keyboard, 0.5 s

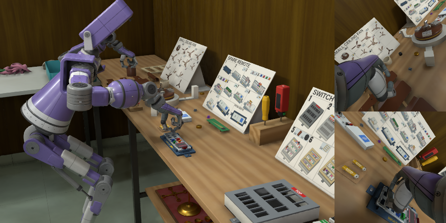R 10 665 1602, 7 98 -17, 94 -1 35, 1, tips 18 34 106, 19 57 108, 7 44 63, -10 42 56. L -247 568 2389, 0 100 0, -100 0 1, 7, tips 17 -31 106, 18 -63 108, 6 -43 74, -10 -41 66. Base. Camera 696, -1 34 94, 100 3 0

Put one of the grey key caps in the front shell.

R> d2 f11 s2 x1 middle 0 1 -1 ring 0 1 0
